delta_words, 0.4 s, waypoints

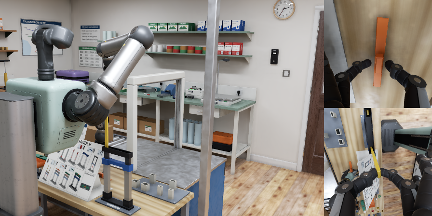R -266 320 1527, -8 99 -14, -54 -16 -83, 0, tips 0 -8 143, 23 78 145, 0 9 145, -23 78 145. L -356 787 1824, -1 100 -3, 62 4 78, 26, tips 0 23 145, 23 -100 132, 0 -21 147, -23 -103 129. Base. Camera 814, 0 20 98, 100 -2 0

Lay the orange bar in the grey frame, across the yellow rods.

R right 1 down 107 near 1 open 1t500536472i500501500m500448446r500501500 L right 0t500500500i500497497m500500500r500500500 B500500500
